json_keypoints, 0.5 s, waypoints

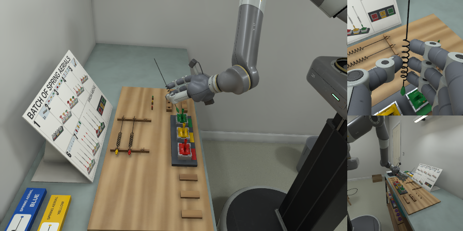R 597 -152 175, 68 -48 -55, -59 -81 -1, 7, tips 0 -16 175, 30 14 178, 0 14 178, -30 14 178. Base. Camera 709 673 708, -12 -79 -60, -99 9 8
{"arm": {"points": [515.0, -94.0, 240.7, 604.4, -141.3, 174.8, 588.8, -162.8, 174.4], "thumb": [0.0, -15.9, 174.9], "index": [30.3, 14.2, 177.5], "middle": [0.0, 13.9, 177.5], "ring": [-30.3, 13.6, 177.7]}, "base": [0.0, 0.0, 0.000]}

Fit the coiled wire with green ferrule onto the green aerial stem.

{"arm": {"points": [505.2, -100.9, 239.6, 597.5, -148.8, 179.0, 586.7, -165.6, 178.9], "thumb": [0.0, 9.9, 161.1], "index": [30.3, 0.4, 171.8], "middle": [0.0, 0.2, 171.8], "ring": [-30.3, -1.3, 171.7]}}
